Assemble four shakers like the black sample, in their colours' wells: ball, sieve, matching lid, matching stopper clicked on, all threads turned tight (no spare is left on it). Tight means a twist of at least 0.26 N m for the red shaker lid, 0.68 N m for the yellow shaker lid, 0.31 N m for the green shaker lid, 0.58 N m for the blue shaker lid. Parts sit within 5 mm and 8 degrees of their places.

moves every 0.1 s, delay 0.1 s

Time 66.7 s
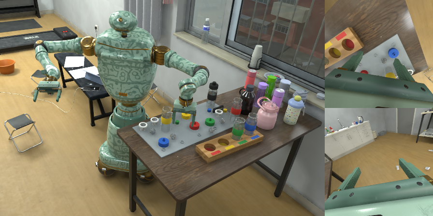C532 R351715596506529405400500493110e312684710 L541723568500600499402500520088e567679634

L543500538
L543501538501498500500
L544501538
L544501538
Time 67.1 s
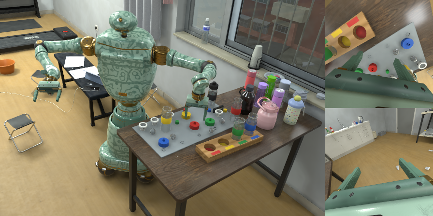C532 R351715596506529405400500493110e312684710 L558723583500600499402500518088e579678652

L544500538500499500500
L543500538
L543500537501498500500
L543501537e506494538
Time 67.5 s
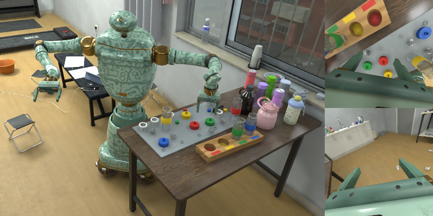C532 R351715596506529405400500493110e312684710 L576723599500600499401500517088e586675671

L543501538e504497538
L543501538500499500500
L542500537500498500500
L543500537
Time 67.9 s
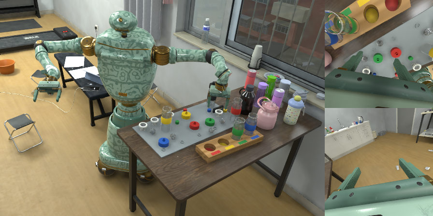C532 R351715596506529405400500493110e312684710 L593724615500600500401500515088e587673686

L542501537500499499500e498501528
L542501538500499499500e498504524
L543500538e498504519
L542500537500498500500e498503515
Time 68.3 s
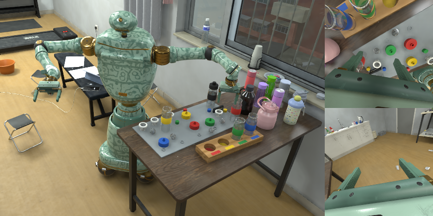C532 R351715596506529405400500493110e312684710 L611724631500600500401500513088e586673698

L541501536e498504513
L537501533e498504510
L530500527501499499500e499503505
L522500519
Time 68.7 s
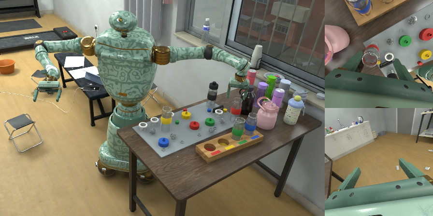C532 R351714596506529405400500493110e312684710 L627724646499600499401499512088e585674704

L512500510
hold
hold
hold
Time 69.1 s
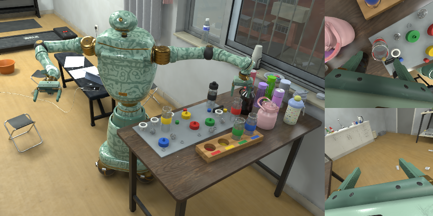C532 R351715596506529405400500494110e312684710 L633724651500600500401500511088e585675704

hold
hold
L500499499
hold
hold
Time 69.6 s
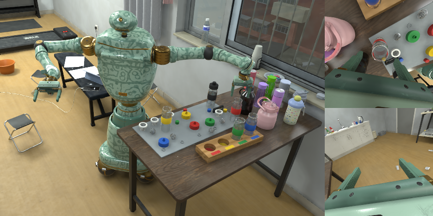C532 R351715596506529405400500494110e312684710 L633724651500600500401500511088e585675704

L499500500
hold
L500502500
L499512498
L497524496
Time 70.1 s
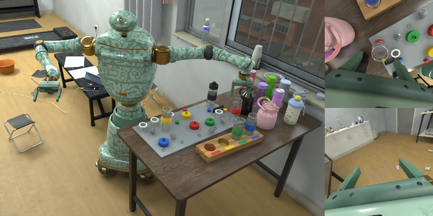C532 R351715596506529405400500494110e312684710 L633725650500600500401500511088e585675704

L498535497
L499539499e500515499
L500534501e500515499
L500524500
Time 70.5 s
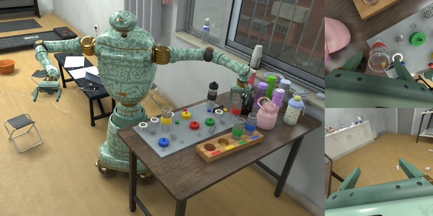C532 R351715596506529405400500493110e312684710 L632738649500600501401500511088e586679704

L500513501
hold
hold
hold
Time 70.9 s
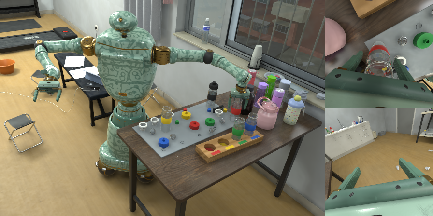C532 R351715596506529405400500494110e312684710 L632745649500600500401500511088e585682703

L500499500500500500460
L500500500500500500460
L500500500500500500460
L500500500500500500460
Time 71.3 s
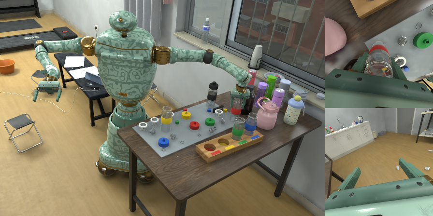C532 R351715596506529405400500494110e312684710 L632745649500600500401500511060e585682703

L500500500500500500490
L500500501500500500490
L500500501500500500490
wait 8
L500488501
L499475499
L495464493
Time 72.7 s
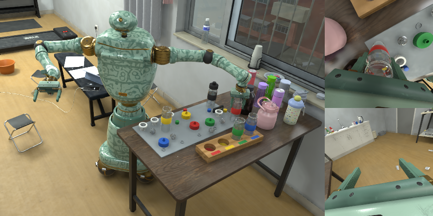C532 R351715596506529405400500494110e312684710 L632743650500600500401500511060e585681704

L490460485
L483467473e502490487
L476479463e503494480
L472489456e503496475
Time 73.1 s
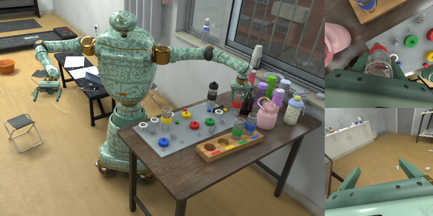C532 R351715596506529405400500494110e312684710 L628728643501600500401500511060e586676701

L471493454e502497473
L471494455e502499469
L471495455
L471495455
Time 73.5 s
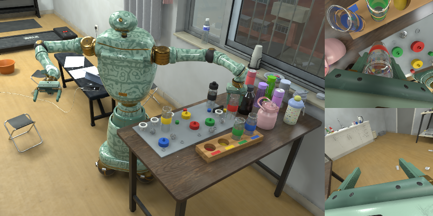C532 R351715596506529405400500494110e312684710 L617725625500600501401500511060e587675690

L471495455
L471494455
L471495455
L471495456
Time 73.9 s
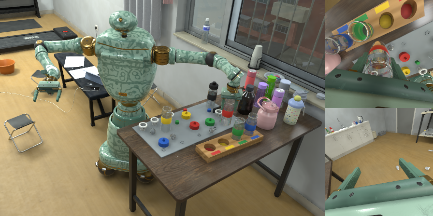C532 R351715596506529405400500494110e312684710 L605723606500600501401500511060e586675674

L471495455
L471494455499500500500
L471495455
L471496455
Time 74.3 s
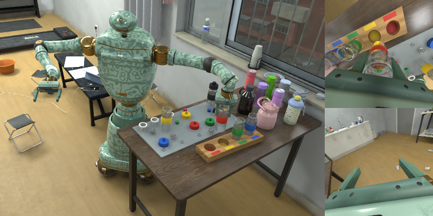C532 R351715596506529405400500494110e312684710 L594721587500600500401500511060e581677656

L471500457e474499457
L477513464e477501467
L483526474
L492530487
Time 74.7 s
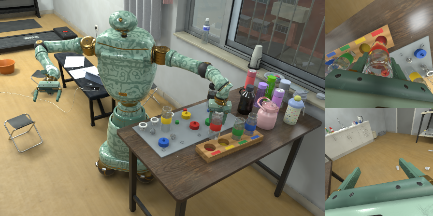C532 R351715596506529405400500494110e312684710 L583723569500600500401500511060e571677639

L498525496
L501514501
L501504501
hold
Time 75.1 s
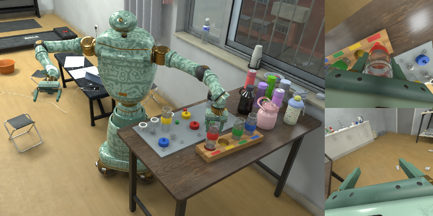C532 R351715596506529405400500493110e312684710 L581733565500600500401500511060e569681636

hold
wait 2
L500500502
L500500504
L500501506
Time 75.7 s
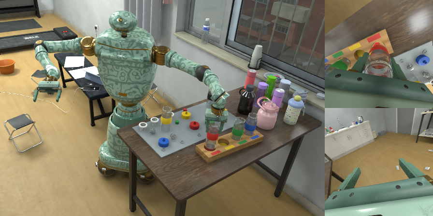C532 R351715596506529405400500494110e312684710 L581733565500600500401500511060e569681637

L500501506
L500502504
L500503502
L500505501
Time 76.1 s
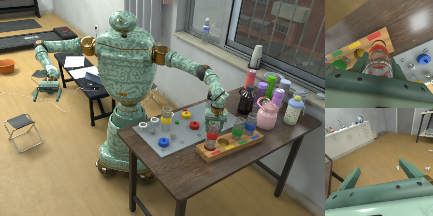C532 R351715596506529405400500493110e312684710 L581734567500600500401500511060e571681639

L500505501
L500505500
L500504500
L500505500
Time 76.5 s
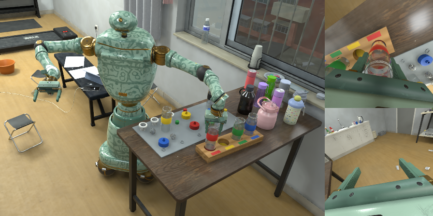C532 R351715596506529405400500493110e312684710 L581736567500600500401500511060e571682639

L500505501
L500505501
L500504500
L500504500
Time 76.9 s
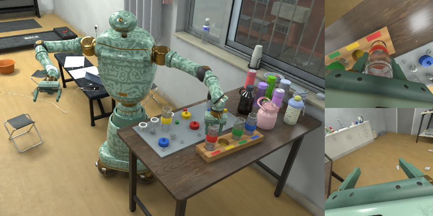C532 R351715596506529405400500494110e312684710 L581739567500600500401500511060e571683639

L500504500
L500505501
L500505501
L500505501
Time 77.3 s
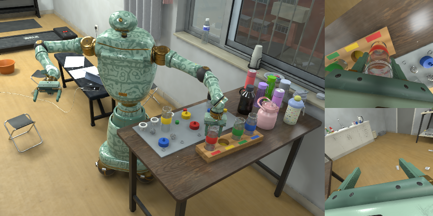C532 R351715596506529405400500494110e312684710 L581741567500600500401500511060e571684639

L500504500
L500504500
L500505500
L500505501
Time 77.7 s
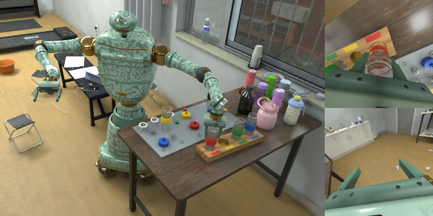C532 R351715596506529405400500494110e312684710 L581743567500600500401500511060e571684639

L500505501
L501504501
L500499500
hold
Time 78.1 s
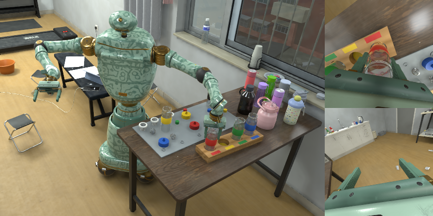C532 R351715596506529405400500494110e312684710 L581744567500600500401500511060e571685639

hold
hold
hold
hold
L500500501500500500524
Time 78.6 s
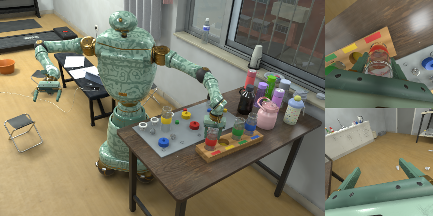C532 R351715596506529405400500493110e312684710 L580744567500600500401500511060e570685639

hold
hold
L500499500
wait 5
L501499501
hold
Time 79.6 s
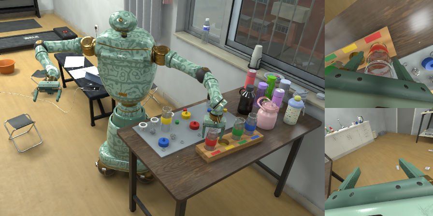C532 R351715596506529405400500494110e312684710 L580744567500600500401500511084e570685639

hold
hold
L500488500500500500504
L500474501
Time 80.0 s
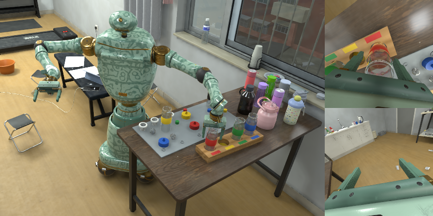C532 R351715596506529405400500494110e312684710 L581744567500600500401500511084e571685639

L499461502
L496455504
L488455509
L479460517
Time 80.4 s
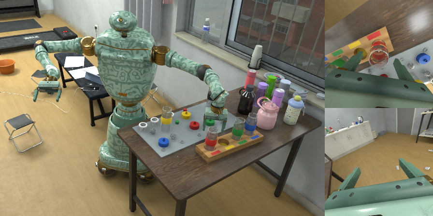C532 R351715596506529405400500494110e312684710 L580730568500600499401500511088e572680640

L470473525
L463487530
L459498533
L458503534
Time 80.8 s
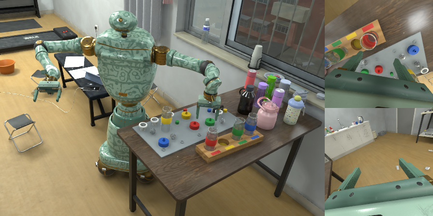C532 R351715596506529405400500493110e312684710 L569719577501600499401501511088e577677647

L457506534
L457506534
L457505533
L457505534
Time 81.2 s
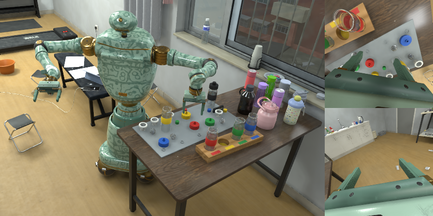C532 R351715596506529405400500493110e312684710 L551720590501600499401501511088e581677655

L457506534
L458506534
L460505532
L463505530
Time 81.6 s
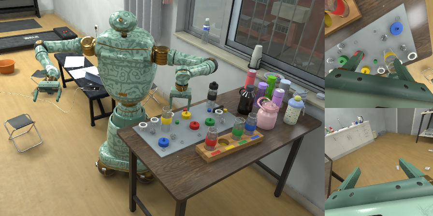C532 R351715596506529405400500494110e312684710 L534722603501600499401501511088e581677656

L470504524
L477503518
L488502510
hold
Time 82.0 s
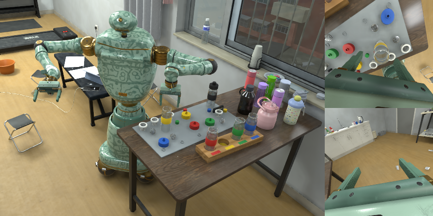C532 R351715596506529405400500494110e312684710 L521724613501600499401501511088e580677653

L499500501
hold
L499502501
L499513503
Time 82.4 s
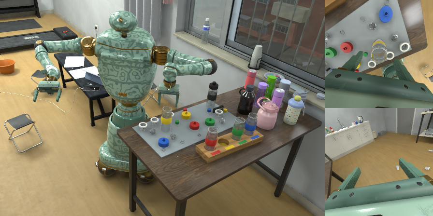C532 R351715596506529405400500494110e312684710 L520724614500600500401500511088e580677653

L499525504
L499536502
L500540501
L500535500
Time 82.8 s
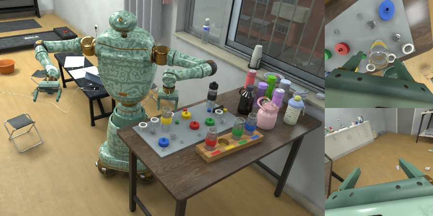C532 R351715596506529405400500494110e312684710 L519736615500600500401500511088e580680653

L500525500
L500513500
hold
L500500501
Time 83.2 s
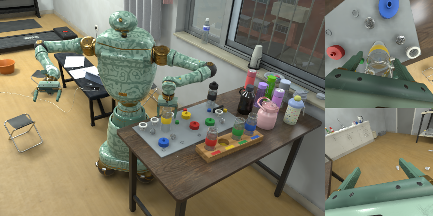C532 R351715596506529405400500494110e312684710 L519745615500600500401500511088e580682653

hold
L500500500500500500460
L500499500500500500460
L500499500500500500460
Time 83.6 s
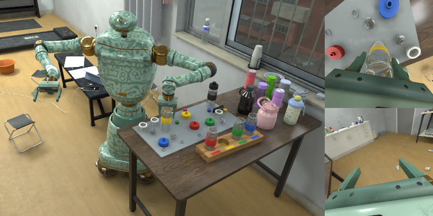C532 R351715596506529405400500494110e312684710 L519745615500600500401500511061e580682653

L500499501500500500490
L500500501500500500490
L500500501500500500490
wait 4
L501487500
L502474500
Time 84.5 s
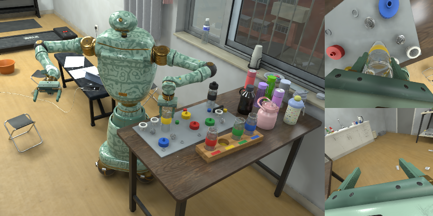C532 R351715596506529405400500494110e312684710 L519745615500600500401500511061e580682653

L509464500
L518461501
L533469501
L545482500
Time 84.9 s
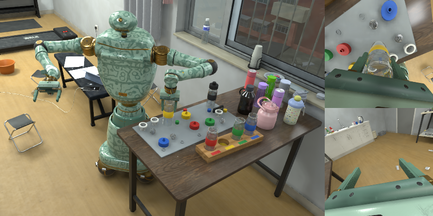C532 R351715596506529405400500493110e312684710 L523732615500600500401500511061e582679657

L552493497
L554498493e509496532
L552499487e506499521
L551499481e503501511
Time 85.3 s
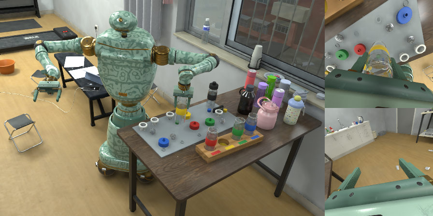C532 R351715596506529405400500493110e312684710 L543727614499600500401499511061e586675671

L549499477
L548501475
L546500472
L545500470
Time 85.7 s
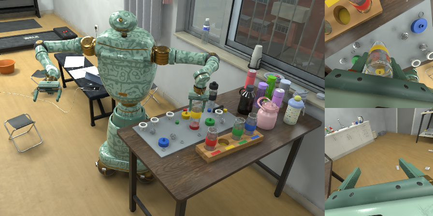C532 R351715596506529405400500493110e312684710 L563727605499600501401499511061e586676673

L544499470
L544500470
L544500469
L542500468
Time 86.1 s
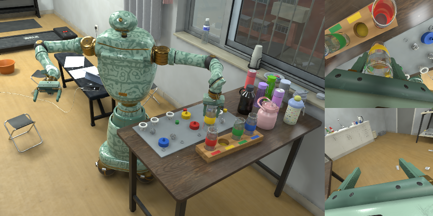C532 R351715596506529405400500494110e312684710 L582727593499600501401499511061e584677665

L541500470
L536502473
L523510483
L510516492
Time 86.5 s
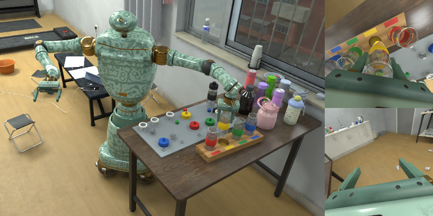C532 R351715596506529405400500494110e312684710 L599728581499600501401499511061e578678650

L504512497
hold
L499500500
hold
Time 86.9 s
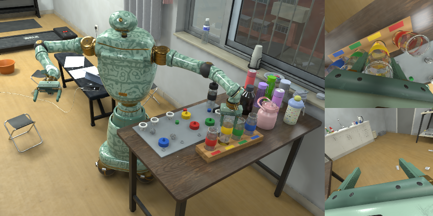C532 R351715596506529405400500494110e312684710 L602732579500600500401500511061e576680646

hold
hold
L500501502
L500503504
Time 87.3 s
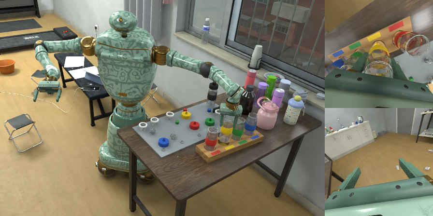C532 R351715596506529405400500494110e312684710 L602732579500600500401500511061e576680647

L500504503
L500504501
L500505500
L500505501
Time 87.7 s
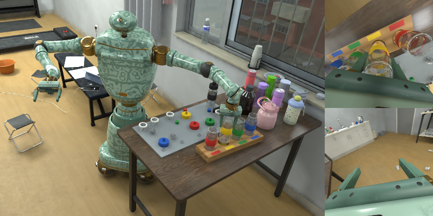C532 R351715596506529405400500494110e312684710 L602734580500600500401500511061e577680648

L500505501
L500505501
L500505500
L500505500
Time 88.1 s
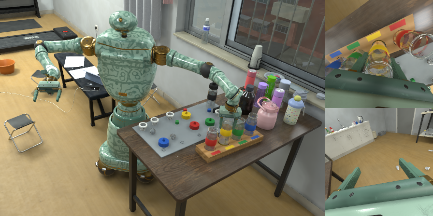C532 R351715596506529405400500493110e312684710 L602737580500600500401500511061e577681648

L500505501e500498501
L500505501e500498501
L500505500e500499500
L500506500
